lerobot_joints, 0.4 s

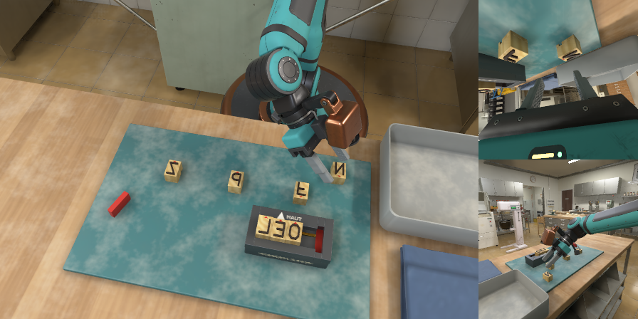R joints 0 -9 118 51 63 -92, 603 155 88, 25 69 -68, -94 33 -1, 58. Camera 1080 98 745, -54 -17 -82, -30 95 1
{"j1.pos": -0.2, "j2.pos": -9.1, "j3.pos": 117.8, "j4.pos": 50.8, "j5.pos": 63.0, "j6.pos": -91.9, "grip.pos": 52}

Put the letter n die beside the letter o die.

{"j1.pos": 0.1, "j2.pos": -5.1, "j3.pos": 114.5, "j4.pos": 48.5, "j5.pos": 77.0, "j6.pos": -104.7, "grip.pos": 52}
